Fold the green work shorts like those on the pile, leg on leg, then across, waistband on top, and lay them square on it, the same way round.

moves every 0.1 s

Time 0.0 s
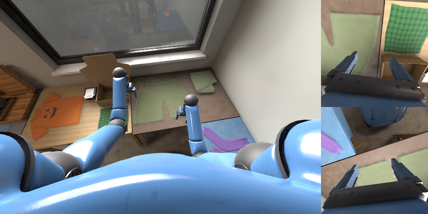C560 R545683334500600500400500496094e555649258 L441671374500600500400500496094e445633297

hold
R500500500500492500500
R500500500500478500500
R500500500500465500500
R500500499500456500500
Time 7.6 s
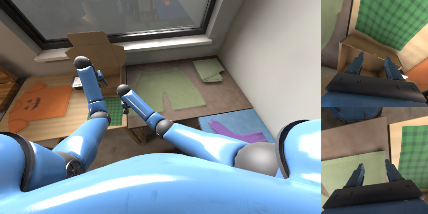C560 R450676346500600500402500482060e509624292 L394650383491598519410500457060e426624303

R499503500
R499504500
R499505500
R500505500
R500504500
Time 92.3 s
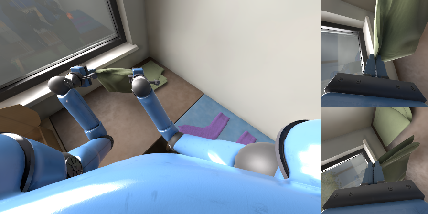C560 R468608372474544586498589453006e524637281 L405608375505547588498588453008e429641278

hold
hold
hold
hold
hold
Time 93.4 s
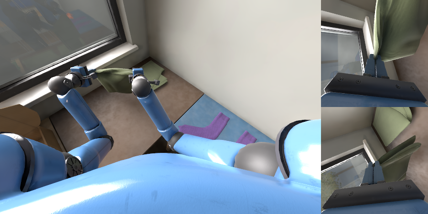C560 R468608372474544586498589453006e524637281 L405608375505547588498588453008e429641278

R500497501500502500500 L500497504501501501500
R499494502500503500500 L501495508502502501500
R499492503501504501500 L501493511502502500500
R499492504501505500500 L501491513503502500500
R498490505501506500500 L501489515503503501500
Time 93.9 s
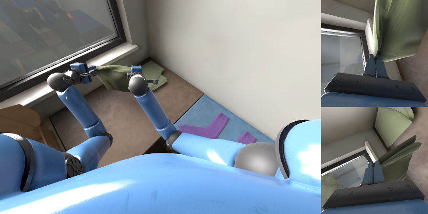C560 R467605373479544587495589454006e521635283 L405605379507544590496590456008e427639281

R498488505501506500500 L501489516503503501500
R498488505501506500500 L501488517504503501500
R498487505501507500500 L502488517504503501500
R498487506502507500500 L501487517503504501500
R498487506502506500500 L501487517503504500500
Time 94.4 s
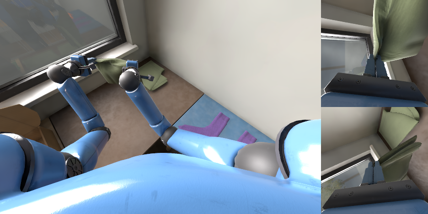C560 R466598377490542590490590457006e514630286 L406599389513539591492592461008e424635288

R499488506502506499500 L501487517503503500500
R499488505502506499500 L501487516503503500500
R499489505501505500500 L501488515503503500500
R499490504501504500500 L501490513502503500500
R499491504502504499500 L501491511502503500500
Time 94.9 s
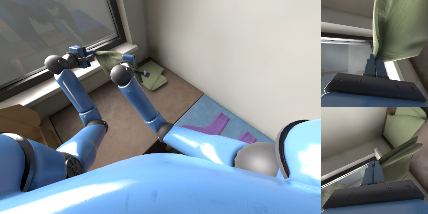C560 R465593380499540592487591460006e509625289 L406593398519535592490593466008e421629295

R499492503 L500492509
R499496501501501500500 L500495505
R501498500 L501498501501500500500
hold
hold
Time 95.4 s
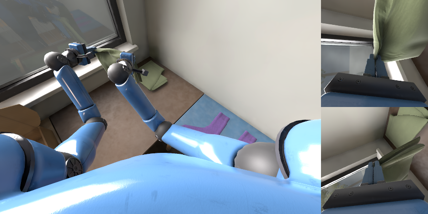C560 R465591381502539592487591462006e507624290 L407591401520534592489594467008e421628297

hold
hold
hold
B500499495
B499498480
B498496463
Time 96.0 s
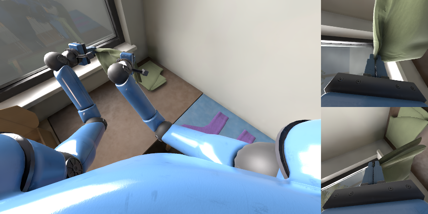C560 R465591381502539592487592462006e508624290 L407591401520534592490594468008e422628297

B498495449
L503498500 B498494442
B498494441
B498495449
B498496463
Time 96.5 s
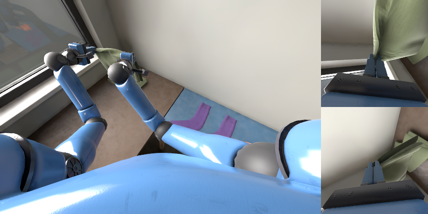C560 R465591381502539592486591462006e507624289 L406591401520534592489594467008e420628297

R498499498500501500490 B499498481
hold
hold
hold
hold
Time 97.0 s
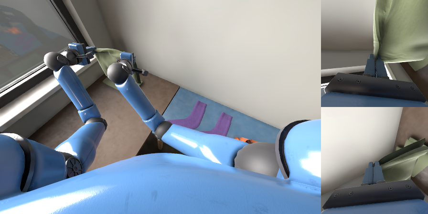C560 R465591381502539592486591462005e508624290 L407591401520534592490594467008e421628297

hold
hold
hold
hold
hold
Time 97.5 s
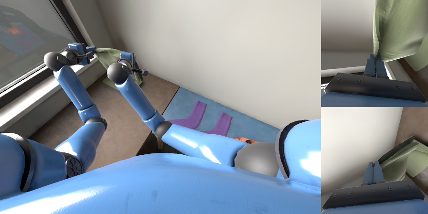C560 R465591381502539592486591462005e507624290 L407591401520534592489594467008e421628297

R500499499
hold
hold
hold
hold
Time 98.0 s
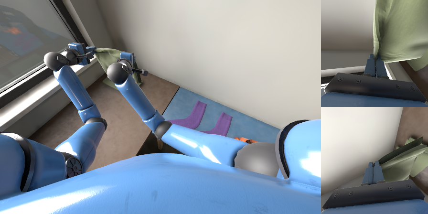C560 R465591381502539592486591462005e507624290 L407591401520534592489594467008e421628297

hold
hold
hold
hold
hold
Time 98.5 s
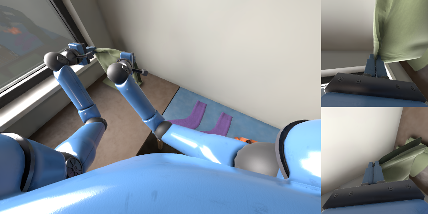C560 R465591381502539592486591462005e507624290 L407591401520534592489594467008e421628297

hold
hold
hold
hold
hold
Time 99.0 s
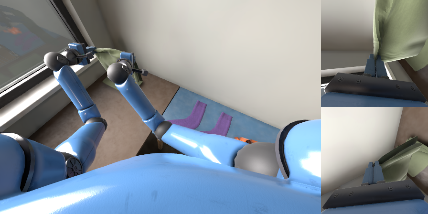C560 R465591381502539592486591462005e507624290 L407591401520534592489594467008e421628297

hold
hold
hold
hold
hold
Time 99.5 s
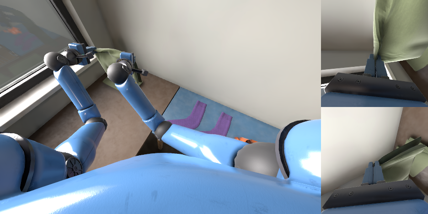C560 R465591381502539592486591462005e507624290 L407591401520534592489594467008e421628297

hold
hold
hold
hold
hold
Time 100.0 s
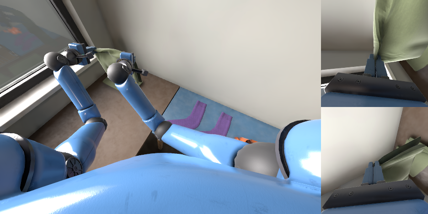C560 R465591381502539592486591462005e507624290 L407591401520534592489594467008e421628297

hold
hold
hold
hold
hold
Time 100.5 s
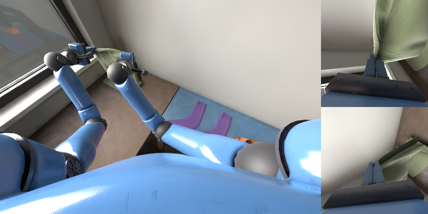C560 R465591381502539592486591462005e507624290 L407591401520534592489594467008e421628297

hold
hold
hold
hold
hold
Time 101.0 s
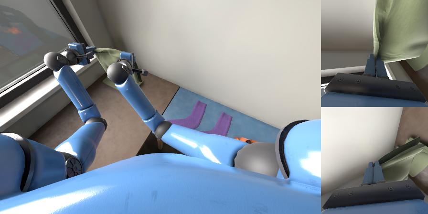C560 R465591381502539592486591462005e507624290 L407591401520534592489594467008e421628297

hold
hold
hold
hold
hold
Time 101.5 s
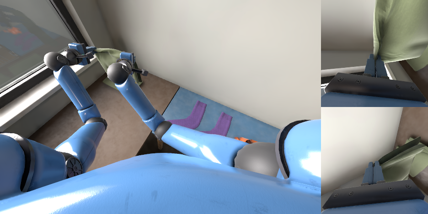C560 R465591381502539592486591462005e507624290 L407591401520534592489594467008e421628297

hold
hold
hold
hold
hold
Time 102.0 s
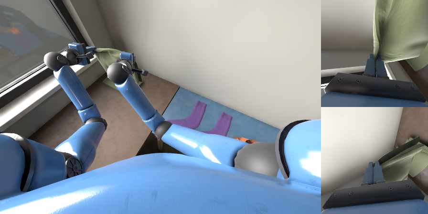C560 R465591381502539592486591462005e507624290 L407591401520534592489594467008e421628297

hold
R500497503 L500497504
R500494507501501500500 L500494509501500500500
R500493510501502500500 L501493513502500500500
R500493511501502500500 L501493515502499501500
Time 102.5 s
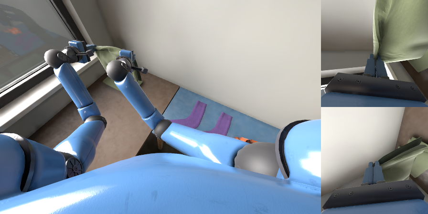C560 R465589384504538592486592463005e506622292 L407589404520533592490594469008e420626299

R499492512501502500500 L500492516502499501500
R499491514501502499500 L500490517503499500500
R499490515501502499500 L501490518503499500500
R500490516501502500500 L501490520503499501500
R500490517501502500500 L501490521503500501500
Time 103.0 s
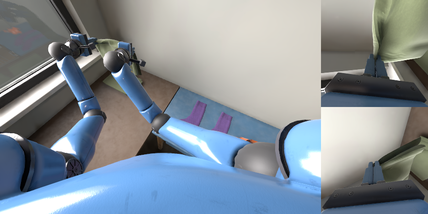C560 R464584392508537593485592464005e504615297 L407585415519529594489595472008e421620305

R500490518501502500500 L502489522503500500500
R500489519502502500500 L502489523503499500500
R500489519502502499500 L501490524
R501490519501503499500 L502489524503499500500
R501489520501503500500 L502489524503498500500
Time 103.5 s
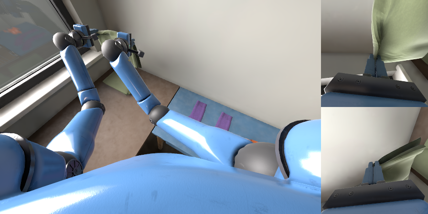C560 R464579403512535593485593467005e501607304 L408579428518525595489597476008e421612313

R501490520501502500500 L502490525503498500500
R501490520501502500500 L502490525
R501490520501502500500 L502491525502499500500
R501491520501502500500 L502490524503498500500
R502492520502502500500 L503491523503498500500
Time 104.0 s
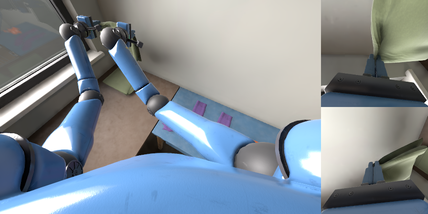C560 R464574415516534593484593468005e500596310 L409575442516522596490597480008e422602320

R502492520 L503491523
R502492519501501499500 L502492522502498500500
R502492518501502499500 L502492521503498500500
R502493517 L503493520
R502494515501501500500 L503493519502499500500
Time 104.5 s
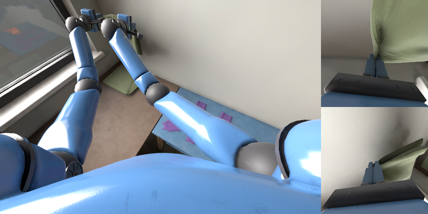C560 R465571426519532593484594470005e500585316 L411571455514518597491598483008e424589326

R501495514501501500500 L502494517502498500500
R502495513 L502495515
R502495511501501500500 L502495514
R502496509 L501495511502499500500
R501497504500501500500 L500496506
